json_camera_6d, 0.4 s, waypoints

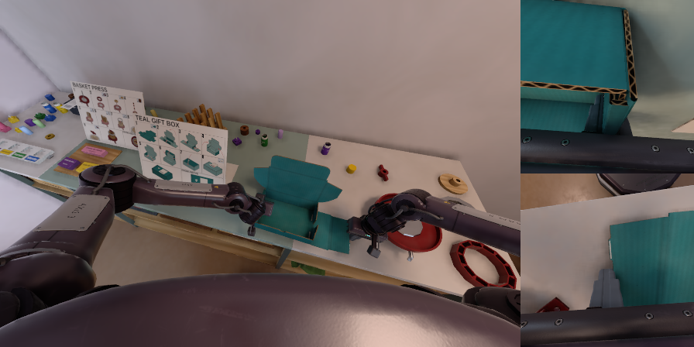R 354 245 667, -5 57 82, -95 -28 13, 0. L 9 123 743, 17 4 98, -95 -25 17, 9. Base. Head 0 54. Camera 700, 0 -58 -81
{"right": {"position": [0.354, 0.245, 0.667], "rotation": [-0.303, 0.773, -0.558, -0.951, -0.279, 0.131], "gripper": 0.000}, "left": {"position": [0.009, 0.123, 0.743], "rotation": [-0.250, 0.968, 0.007, -0.953, -0.247, 0.174], "gripper": 0.009}, "base": [0.000, 0.000, 0.000], "head": [-0.001, 0.947]}

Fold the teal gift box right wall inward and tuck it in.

{"right": {"position": [0.335, 0.232, 0.660], "rotation": [-0.297, 0.774, -0.559, -0.863, -0.468, -0.189], "gripper": 0.000}, "left": {"position": [0.009, 0.127, 0.746], "rotation": [-0.250, 0.968, 0.003, -0.953, -0.247, 0.175], "gripper": 0.000}, "base": [0.000, 0.000, 0.000], "head": [-0.003, 0.945]}
